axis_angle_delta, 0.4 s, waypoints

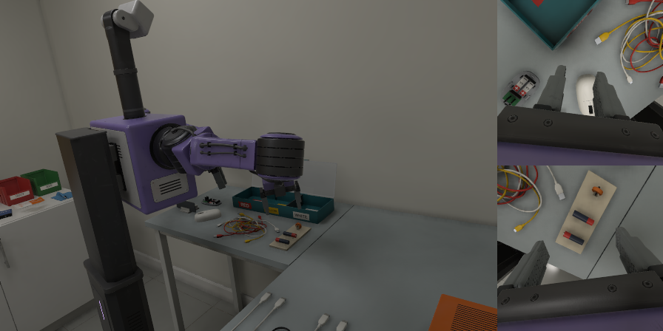R 381 -248 133, 24 16 -96, 76 -64 8, 94. L 418 146 129, 17 -18 -97, -68 -74 2, 40. Base. Camera -335 -1012 573, 59 76 -26, 76 -64 -12

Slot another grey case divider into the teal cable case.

right position: 0.0 0.0 0.0; rotation: -0.98 -0.17 -0.15 0.1
left position: -8.3 13.0 -0.1; rotation: -0.11 -0.09 -0.99 30.4
base: 0.0 0.0 0.0
